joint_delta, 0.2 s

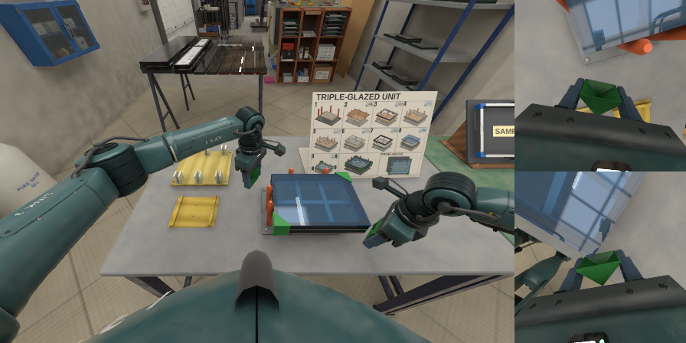R joints 62 83 -83 128 -106 66 2, 339 -309 85, 12 13 -98, 71 -71 -1, 57. L joints 75 9 -81 65 -105 89 -63, 531 15 97, -2 -2 -100, -88 48 1, 58. Torso joints 468. Base. Head 0 45. Camera 111 0 548, 71 0 -71, 0 -100 0

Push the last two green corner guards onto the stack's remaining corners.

R500500500500500500500488 L508456494437508490391488
